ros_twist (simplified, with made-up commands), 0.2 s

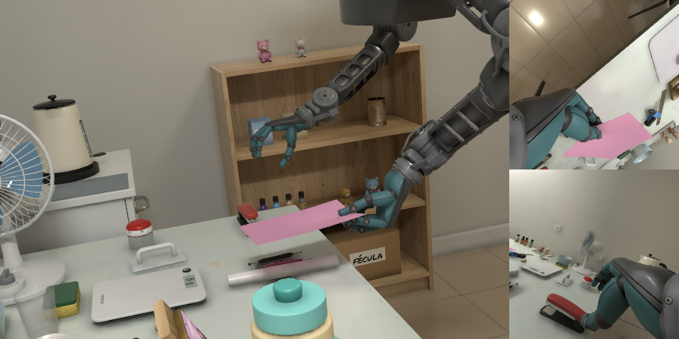R 266 -171 173, 48 33 -81, 86 2 51, 55, tips 15 12 124, 21 82 125, 4 82 125, -13 82 122. L 217 263 149, 100 -4 -2, 2 -4 100, 0, tips 15 -39 126, 25 -49 125, 7 -52 126, -10 -42 59. Base. Camera 567 1356 583, -16 -95 -27, -97 20 -11

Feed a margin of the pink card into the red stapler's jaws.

right_twist: {linear: {x: 0.000, y: 0.000, z: 0.000}, angular: {x: 0.00, y: 0.00, z: 0.00}}
right_gripper: {position: 0.055}
right_thumb: {thumb_x: 0.000, thumb_y: 0.000, thumb_z: 0.000}
right_index: {index_x: 0.000, index_y: 0.000, index_z: 0.000}
right_middle: {middle_x: 0.000, middle_y: 0.000, middle_z: 0.000}
right_ring: {ring_x: 0.000, ring_y: 0.000, ring_z: 0.000}
left_twist: {linear: {x: 0.068, y: -0.226, z: 0.005}, angular: {x: 0.00, y: 0.00, z: 0.00}}
left_gripper: {position: 0.000}
left_thumb: {thumb_x: 0.000, thumb_y: 0.000, thumb_z: 0.000}
left_index: {index_x: 0.000, index_y: 0.000, index_z: 0.000}
left_middle: {middle_x: 0.000, middle_y: 0.000, middle_z: 0.000}
left_ring: {ring_x: 0.000, ring_y: 0.000, ring_z: 0.000}
cmd_vel: {linear: {x: 0.000, y: 0.000}, angular: {z: 0.00}}
